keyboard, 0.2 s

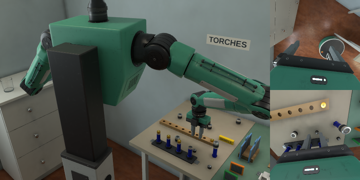R 289 791 1068, 0 100 0, 75 0 -66, 31. L -390 668 1564, 0 100 0, 89 0 -45, 110. Base. Camera 1661, -2 44 90, 100 4 0

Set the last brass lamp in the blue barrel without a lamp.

R> d39 f12 w15
